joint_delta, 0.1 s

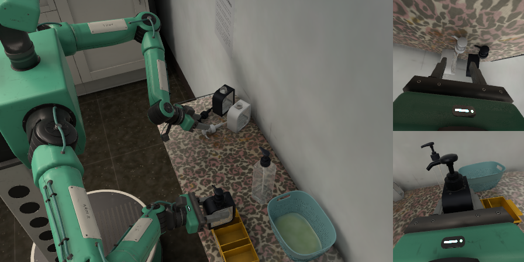R joints 62 87 -115 133 -49 -60 -57, 470 -408 864, 98 -3 -20, -3 -100 0, 50. L joints 79 13 -113 110 -155 94 120, 558 8 810, 75 13 -64, -19 98 -1, 58. Torso joints 594. Base. Camera 235 -1018 1882, 19 67 -72, 94 -34 -6

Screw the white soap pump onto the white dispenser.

R499541513462472561522490 L484502488465482467493500 B500500500
